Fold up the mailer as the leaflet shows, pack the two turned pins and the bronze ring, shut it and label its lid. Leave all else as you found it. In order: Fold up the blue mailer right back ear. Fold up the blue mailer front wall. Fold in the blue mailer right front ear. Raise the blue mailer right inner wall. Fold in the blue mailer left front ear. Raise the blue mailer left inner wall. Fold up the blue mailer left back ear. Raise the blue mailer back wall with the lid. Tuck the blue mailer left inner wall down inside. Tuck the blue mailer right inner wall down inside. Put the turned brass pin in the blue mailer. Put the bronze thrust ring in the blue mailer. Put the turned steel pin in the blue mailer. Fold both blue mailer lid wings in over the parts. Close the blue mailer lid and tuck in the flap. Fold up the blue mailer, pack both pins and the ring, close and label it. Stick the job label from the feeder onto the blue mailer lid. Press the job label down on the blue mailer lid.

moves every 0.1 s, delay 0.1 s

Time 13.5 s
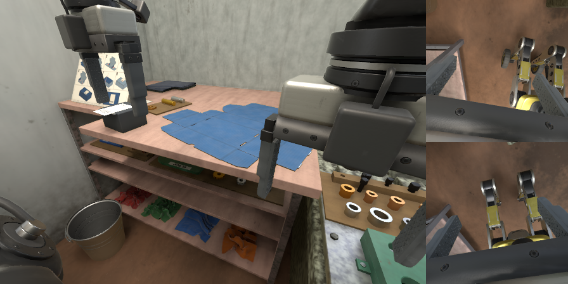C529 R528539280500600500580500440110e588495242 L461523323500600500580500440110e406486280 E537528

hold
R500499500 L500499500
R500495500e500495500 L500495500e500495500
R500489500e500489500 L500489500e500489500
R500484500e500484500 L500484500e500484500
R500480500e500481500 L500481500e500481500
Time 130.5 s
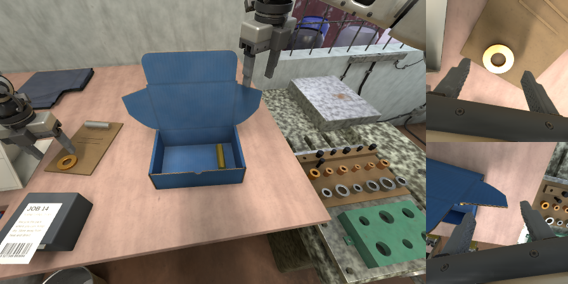C549 R528559353500600500583500556065e578518303 L386604329501600499597499526074e375531260 E500549

hold
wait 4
L501499500
hold
hold
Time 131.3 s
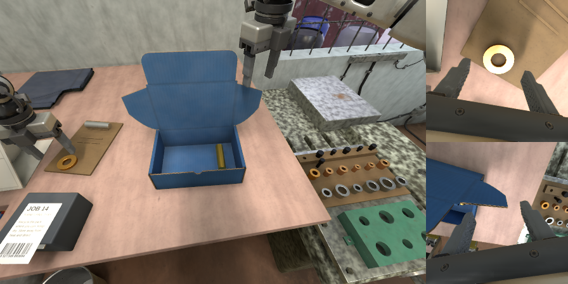C549 R528559353500600500583500556065e578518303 L386603329500600500597500526074e375531260 E500549

hold
L501512500500500500497
L502524500
L502526500
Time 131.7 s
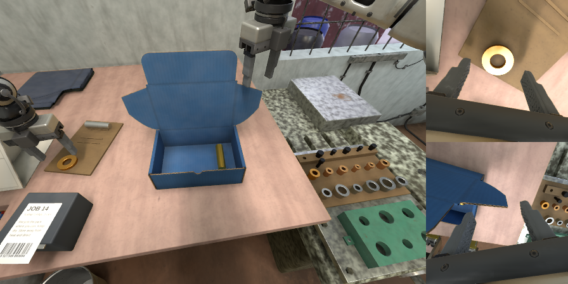C549 R528559353500600500583500556065e578518303 L386608329500600499597500526071e376532261 E500549

L501520500500500500494
L500513499
L500507500
hold
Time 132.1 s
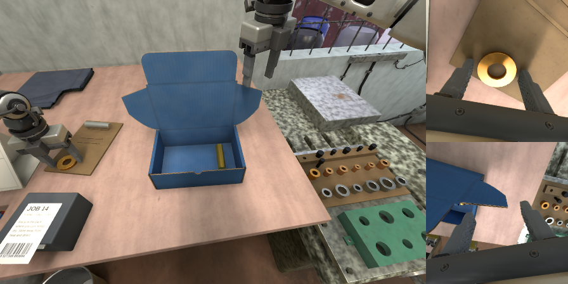C549 R528559353500600500583500556065e578518303 L387615329500600499597500526065e376534262 E500549

hold
L500500500501500500460
L500500500501500500460
L500500500500500500490
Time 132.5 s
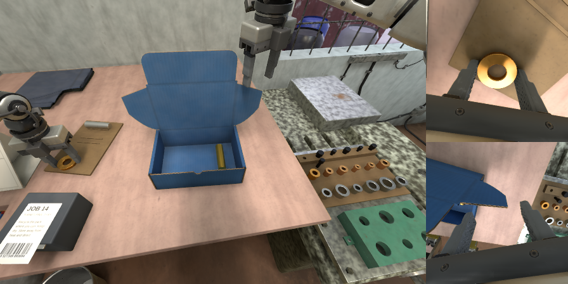C549 R528559353500600500583500556065e578518303 L387615329500600500597500526053e376534262 E500549

L500500500500500500490
L500500500500500500490
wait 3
L502486500
L505471499
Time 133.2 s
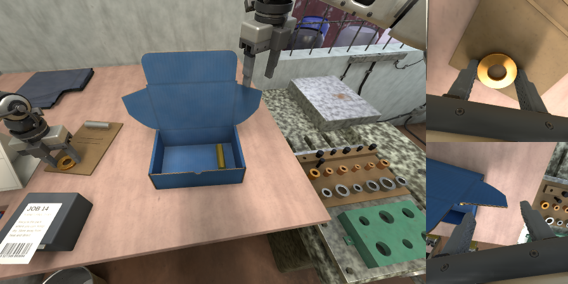C549 R528559353500600500583500556065e578518303 L387614328500600500597500526053e376534261 E500549

L514457498e496486494
L523453497500502500500
L536461496500503500500
L547473493499503500500
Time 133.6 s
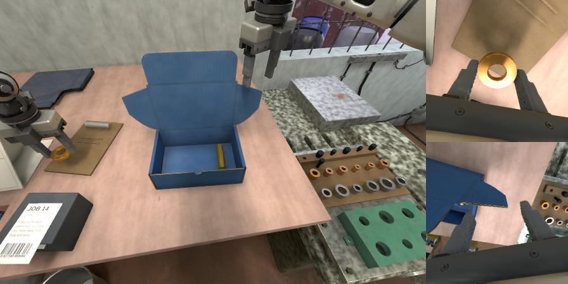C549 R528559353500600500583500556065e578518303 L394597328500600501597500524053e375529259 E500549

L554481493499503500500
L556484493500503500500
L556486493500503499500e510493520
L556487494500503499500e514492526
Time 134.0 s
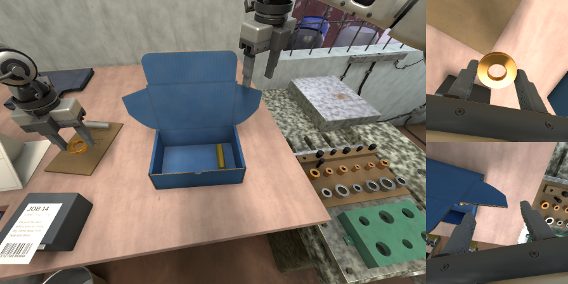C549 R528559353500600500583500556065e578518303 L417589325500600500598500520053e378527266 E500549

L556490498500504500500e518494531
L557494501500504500500e523496535
L558498504500503499500e528497537
L558499506500503499500e532497537
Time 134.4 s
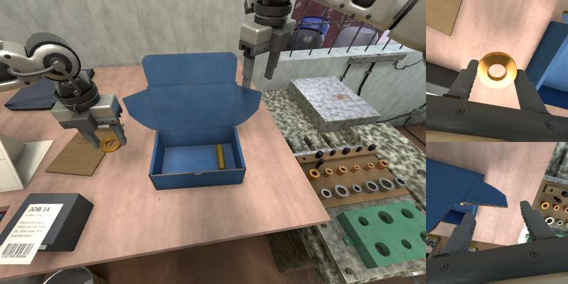C549 R528559353500600500583500556065e579518303 L441586324500600500599500515053e387525280 E500549

L557499506500503500500e536495536
L556502506500503500500
L551512506500503500500
L544526505500502499500
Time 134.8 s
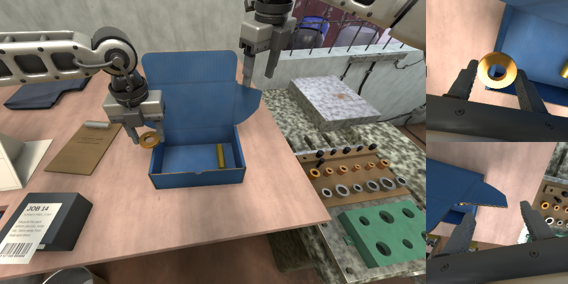C549 R528559353500600500583500556065e578518303 L465586327500600500599500511053e404524295 E500549

L527541503
L511551502
L501548501
L498539500
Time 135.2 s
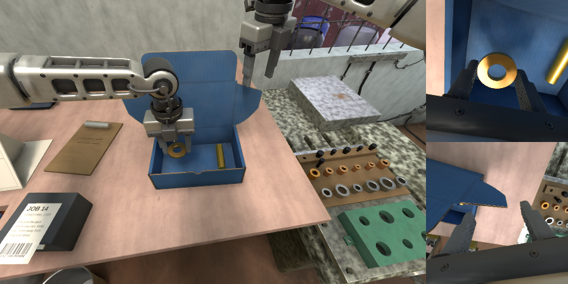C549 R528559353500600500583500556065e578518303 L475604328500600499600500510053e411534299 E500549

L499527500
L499519500
L500511500
L499506500500501500514
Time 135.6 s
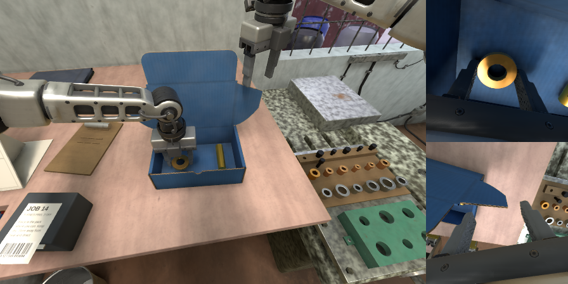C549 R528559353500600500583500556065e578518303 L475615328500600500600500510053e412539299 E500549

L500503500
hold
hold
L500497500
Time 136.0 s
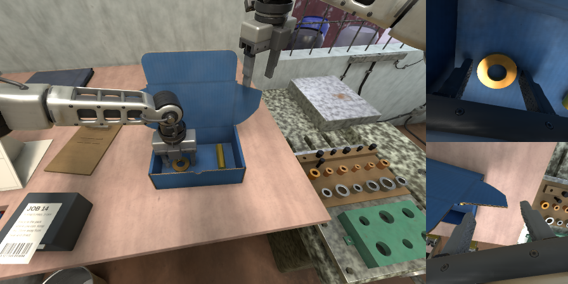C549 R528559353500600500583500556065e578518303 L475616328501600500600499509067e412539299 E500549

L500486500
L499473500
L499460500e496477500
L499451500500499500500
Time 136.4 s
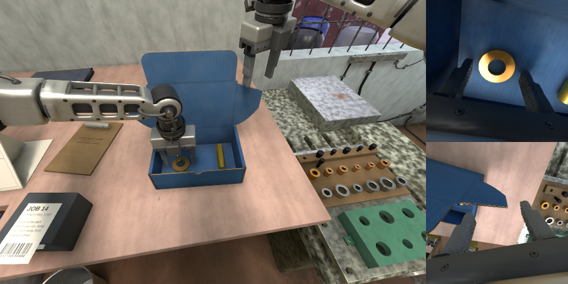C549 R528559353500600500583500556065e578518303 L475608328501600500600499509067e411533299 E500549

L493449499500495500500
L483454498500490501500
L468470496501485501500
L455487495501481500494
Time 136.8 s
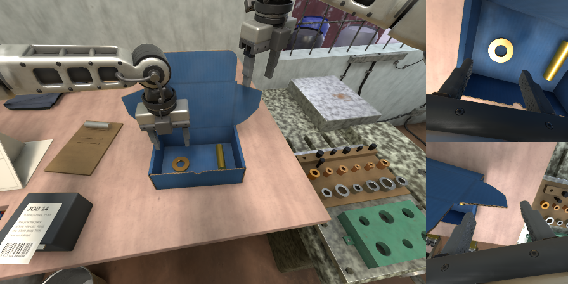C549 R528559353500600500583500556065e578518303 L470588328500600501598500519067e403524295 E500549

L447497494501480500500
L446501494501480500496
L447502494500480500500
L447503496500479500496e472500466
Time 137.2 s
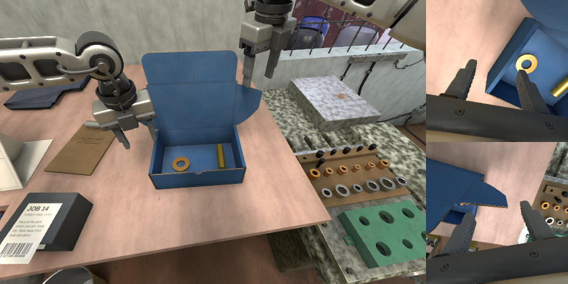C549 R528559353500600500583500556065e578518303 L448587325500600502589499547057e387525280 E500549

L449505505501480500500
L452508515501480500496
L457511526501480501500
L462513535501480501496
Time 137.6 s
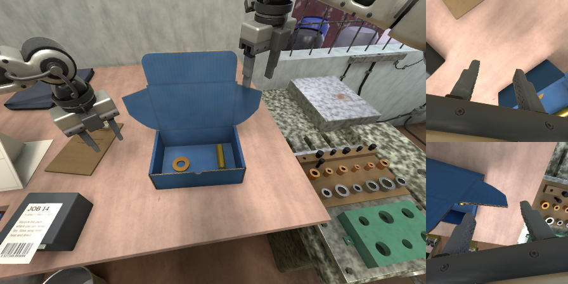C549 R528559353500600500583500556065e579518303 L427589329500600503570498571049e381527272 E500549

L466513539501480500500
L468513540502480500500
L467514541502480500500
L467514541502480499500
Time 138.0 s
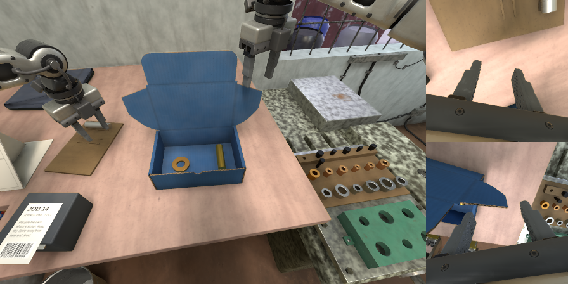C549 R528559353500600500583500556065e579518303 L412595345498600504547497588045e385529278 E500549

L468513541502480499500
L469513540502481500497
L474512534502483500500
L480509527502487500500
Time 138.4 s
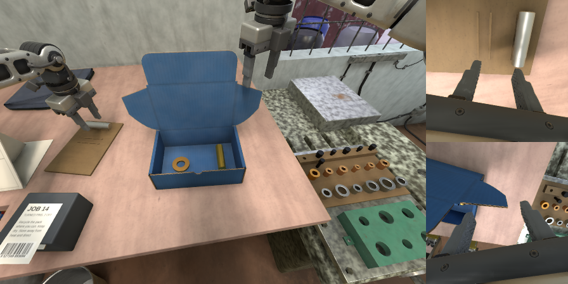C549 R528559353500600500583500556065e579518303 L398601361498600505519495598042e395534288 E500549

L489504516501493500500
hold
hold
hold
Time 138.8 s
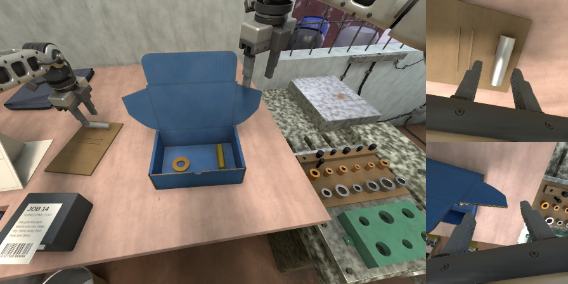C549 R528559353500600500583500556065e578518303 L394603366498600506510494599042e400535292 E500549

hold
hold
L501513504502499501500
L502525508504498501500
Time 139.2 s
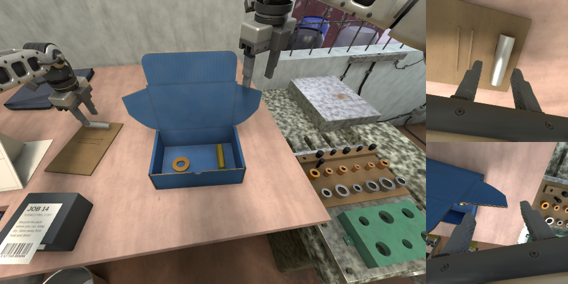C549 R528559353500600500583500556065e578518303 L394604367497600508510493599042e400536292 E500549

L503527507
L501520504501500500494
L500513501
L500507501
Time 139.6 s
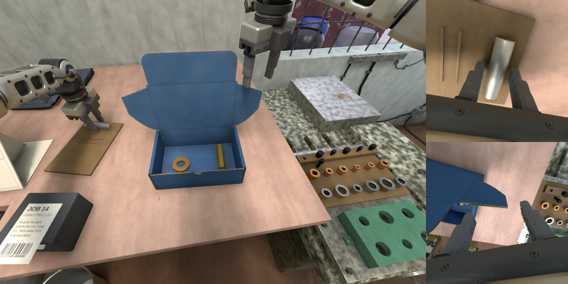C549 R528559353500600500583500556065e578518303 L394613369497599510509491599036e404541294 E500549

L500503501
hold
hold
L500500500500500500464
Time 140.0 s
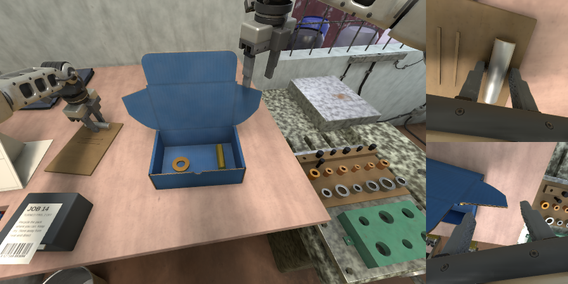C549 R528559353500600500583500556065e578518303 L394614369497599510509491599036e405542295 E500549

hold
hold
hold
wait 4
L502486498
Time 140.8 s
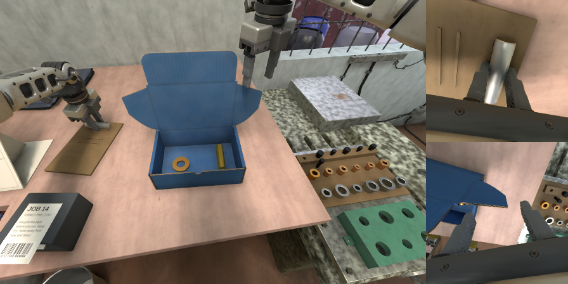C549 R528559353500600500583500556065e578518303 L394614369497599510509491599024e405542295 E500549

L504472495
L508458489500504501500
L514455482500509501500e472470481
L521462472499514501500
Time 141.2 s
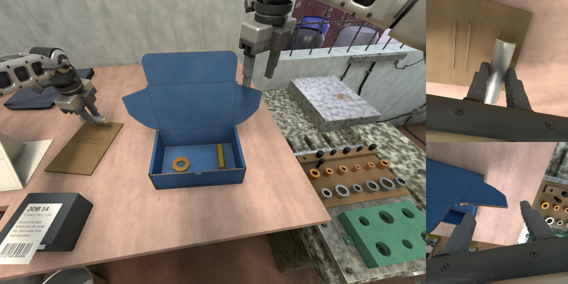C549 R528559353500600500583500556065e579518303 L398600365496599510515490598024e395532288 E500549

L528474463498517500500
L532483459498519501500
L533487458499519501500
L533489457498519501500
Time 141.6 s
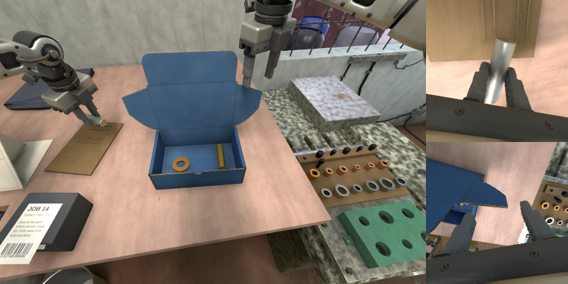C549 R528559353500600500583500556065e579518303 L410591349497600509540493591024e385527277 E500549

L534489457498518501500
L535489458498518500500
L536490459498519500500
L541492467498519501500
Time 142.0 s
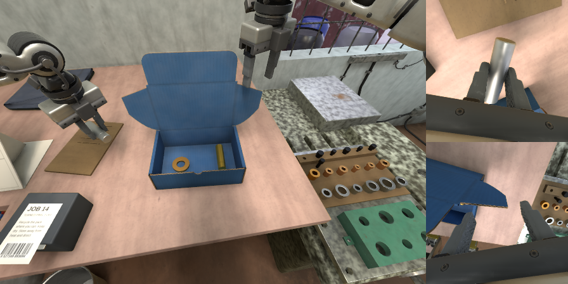C549 R528559353500600500583500556065e579518303 L425587331498600508563495577024e381526271 E500549

L547493477499519501500
L553495490499519501500e519493527
L555498501499519500500e529493536
L555499507498518500500e535495539
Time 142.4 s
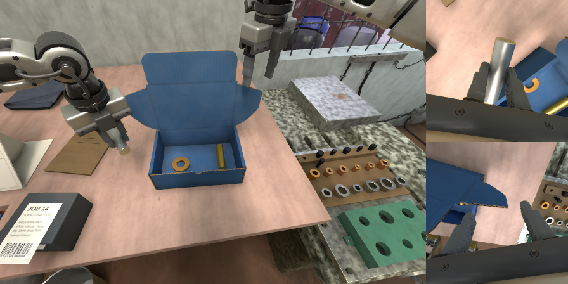C549 R528559353500600500583500556065e578518303 L446585325498600507582498557024e388523281 E500549

L554499508499518500500e537497536
L554499508499518500500e539498533
L554499508499519500500e541500530
L554499509500519500500e544499527
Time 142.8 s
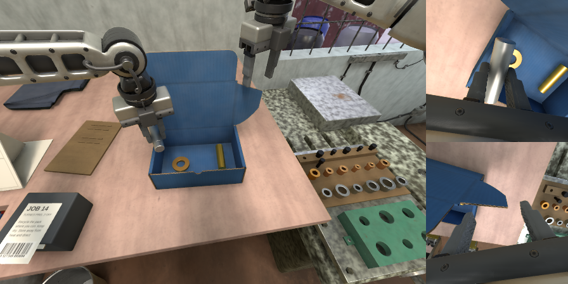C549 R528559353500600500583500556065e578518303 L469585329499600505594499533024e405523295 E500549

L553502508500518500500
L548512507500515501500
L540525506500511500500
L524540504500506500500
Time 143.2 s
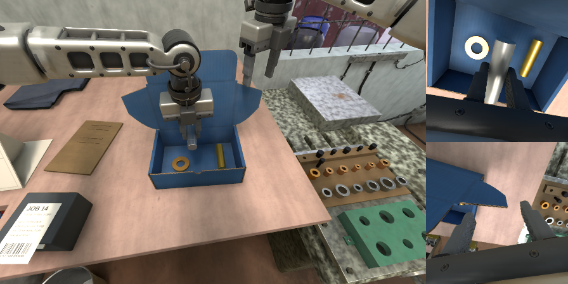C549 R528558353500600500583500556065e578518303 L490590332499600504599500511024e423525304 E500549

L509548502
L501545500
L499536500500500499500
L499525500
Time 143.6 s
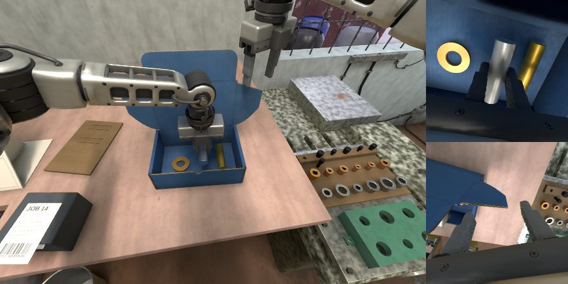C549 R528558353500600500583500556065e578518303 L492609332500600504600500509024e427535305 E500549

L499518500
L499510500
L499506500500500500514
L500502500
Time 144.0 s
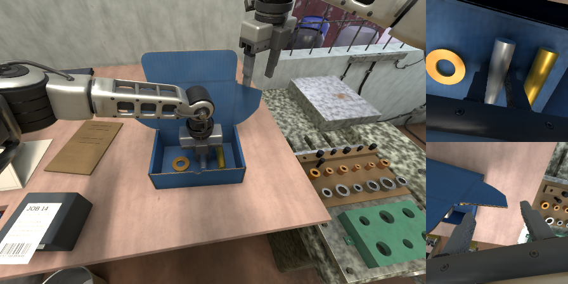C549 R528558353500600500583500556065e578518303 L492615333500600504600499509038e428538305 E500549

hold
hold
L500498500
L500487500
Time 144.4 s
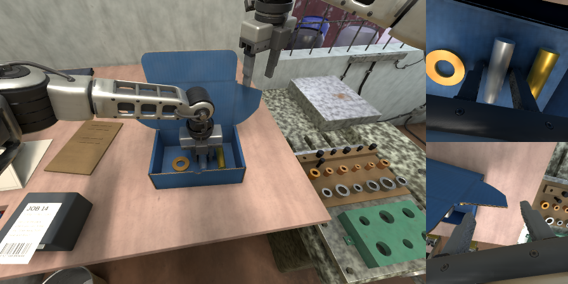C549 R528559353500600500583500556065e578518303 L492615333500600504600499509038e428538305 E500549

L500473500
L499460500
L499451500
L495448499500501501500
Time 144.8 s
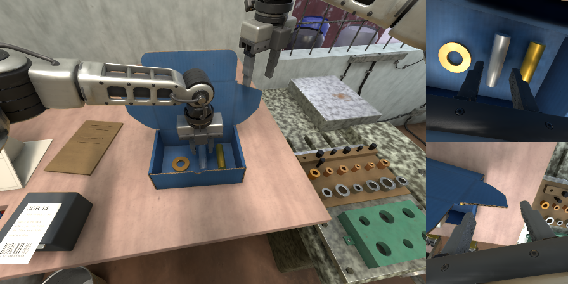C549 R528558353500600500583500556065e578518303 L492599333500600504600499509038e426530305 E500549

L490449498500504501503
L480453496499507500500
L470458494499510500504
L463463493499512500500e467481484
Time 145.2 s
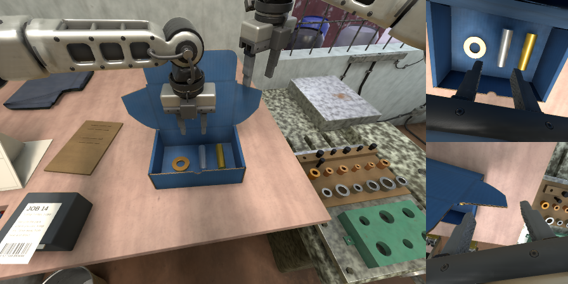C549 R528559353500600500583500556065e578518303 L484579331500600504600500499045e417521301 E500549

L461465493498513500505e468482482
L460466493498512501500
L460467495499512501505
L459471504499512501500
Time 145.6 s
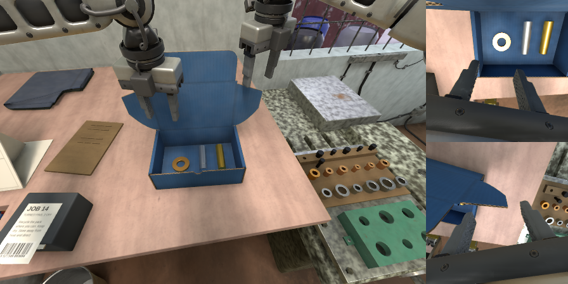C549 R528559353500600500583500556065e578518303 L467564328500600503598500481055e403515293 E500549

L459477514499512500505
L462488528498512500500
L467497537499513501505
L474502536499513501500
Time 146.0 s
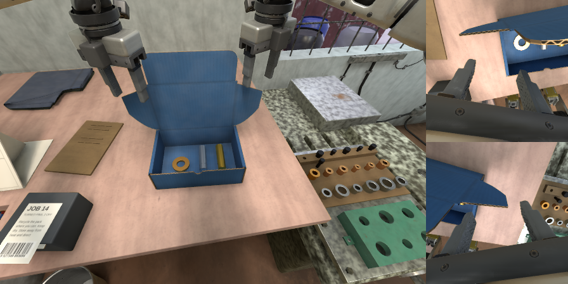C549 R528559353500600500583500556065e579518303 L451558339501600501593499463065e398515289 E500549

L481503528499512501500
L489502516500507501500
L496501506
hold
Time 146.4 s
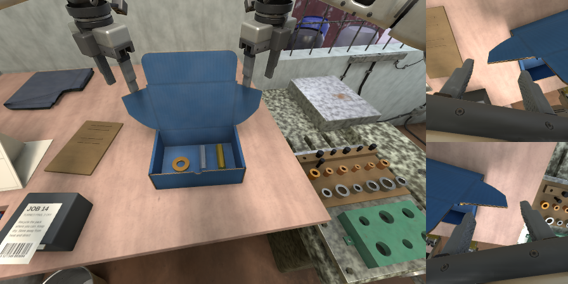C549 R528559353500600500583500556065e578518303 L445559346500600500589500453065e400516291 E500549

L501500500500500500500
hold
R500502500 L500502500
R500512499501500500500 L500513498501500500500
R501523498501500500490 L500524497502500500490
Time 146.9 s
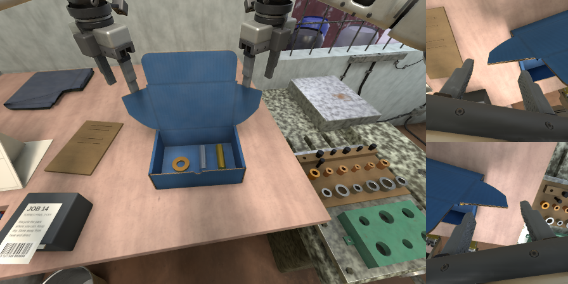C549 R528561353500600501583500556065e579519303 L445561346500600500588500453065e400517291 E500549

R501526499501500500500 L500526498
R501522499500500500469 L501520499500500500477
R500512497 L501511497
R499505494498500500487 L502505494499500500488
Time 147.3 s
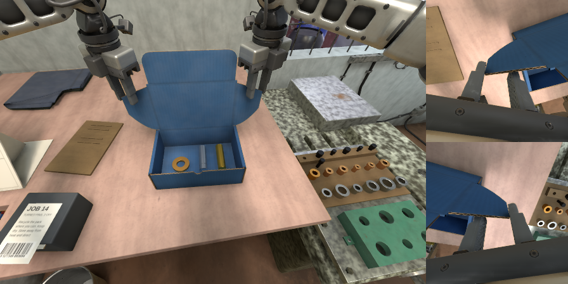C549 R529569352500600501583499556033e581523303 L445569345500600501588500453033e398520290 E500549

R498501490 L503501490e497497497
R495501487499500501490 L507501487499500500489e497496497
R492501484500500501490 L510499486
R491502483500500500493 L510500486499500500494
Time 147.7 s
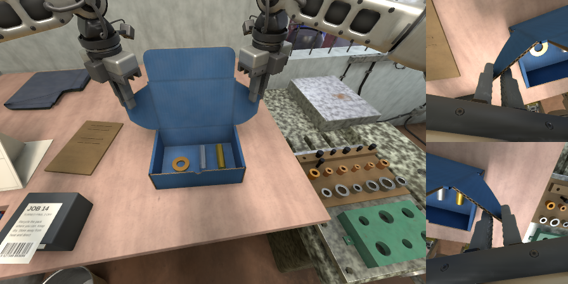C549 R528569347500600500583500556013e583524302 L447569340499600500589500453011e397519289 E500549

R486501483500500500494 L514500486500500499495
R486502485500502500500 L513501488500498500500
R487501488499507502500 L512500492499492498500
R489500493497513505495 L511500495498486495500
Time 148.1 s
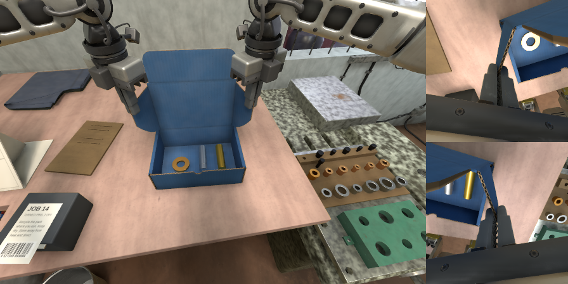C549 R523569341499600500585501553004e583524302 L453569335501600499590499457003e397519289 E500549

R491500496497516506500 L511500497498482494500
R490500496497517506500 L511500498498481494500
R490500496497517507500 L511500499498481493500
R490500497498516509500 L511500499499482493500
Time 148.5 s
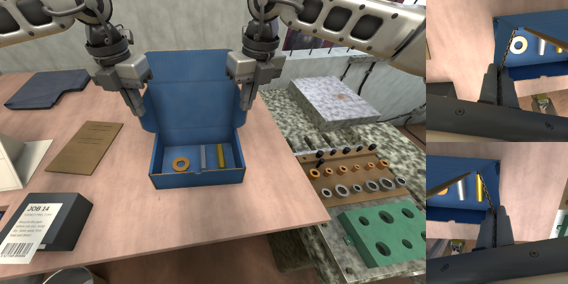C549 R519569339493600498595508530003e584525302 L457569334510600498598490483004e396521289 E500549

R490500498498516509500 L510500500500482493500
R490500499498517509500 L510500500500482493500
R491500499499517509500 L510500501500481493500
R492500500500515509500 L509500502500483493490e495498495
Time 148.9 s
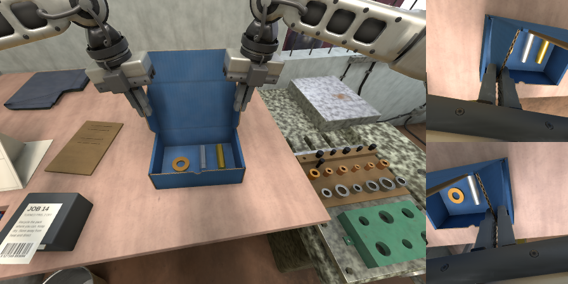C549 R515569338484599499598516507005e585526301 L461569333518598502598482509006e395522288 E500549

R495500500500510507500 L505500502500489495500e496498496
hold
hold
hold
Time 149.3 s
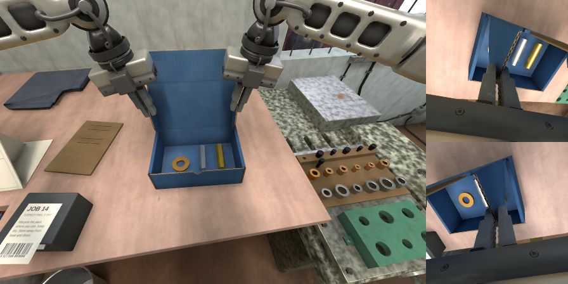C549 R514569338480598501598520499006e586527301 L463569334520598504596480518006e395520287 E500549

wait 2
R500504495505501504500 L500503495506499497500
R501507489511501506500 L500506490512500496500
R501508487512500507500 L500507488513501495500
R501507490510499507500 L500506491511501495500
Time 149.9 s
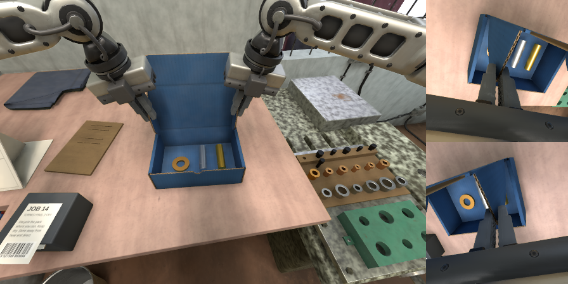C549 R514571335476596513597524502006e592529298 L463571330522596516596476514006e390522283 E500549

R501506492509499507500 L500506493510501495500
R501507492509498507500e521506486 L499507493511502495500
R501510490512497509500 L499509491513503493500
R501513488514496511500 L500512488516504491500
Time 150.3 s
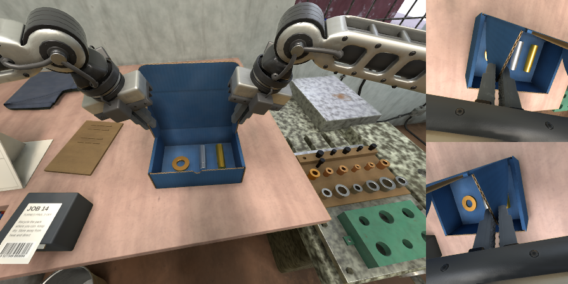C549 R515574331469591527595530509008e600531293 L463574327527591531595470506008e384525276 E500549

R501515487514495513500 L500515487517505490500
R501517487513493514500 L500516487516507489500
R501518488512492513500 L500517488514508489500
R502518489510492512516 L500517490511508489516
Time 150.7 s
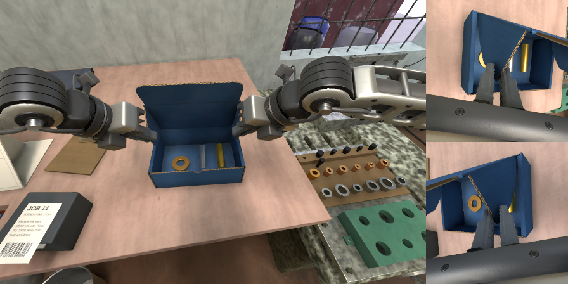C549 R515580326453577542588540525011e611539283 L463580321540577549591460489011e376531263 E500549

R502512493505495509500 L499511493506505492500
R503502496500498504500 L497504495501502496500
R508490493493499501500 L492491492494501498500
R514482491487501499500 L488483488487500498500
